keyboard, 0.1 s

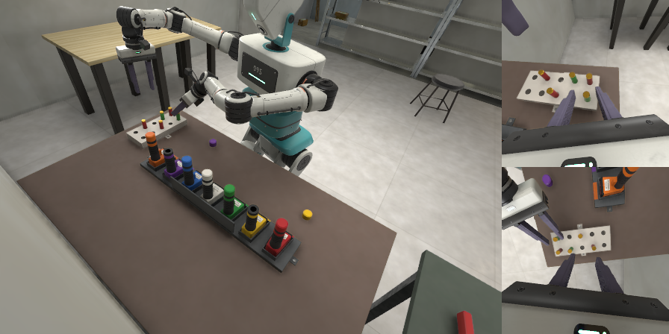R -396 526 959, 0 100 0, -79 0 -61, 51. L -286 660 1020, -62 75 25, 38 0 93, 50. Base. Camera 747, 7 70 71, 100 -9 0

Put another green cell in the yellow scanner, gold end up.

L> f3 x12
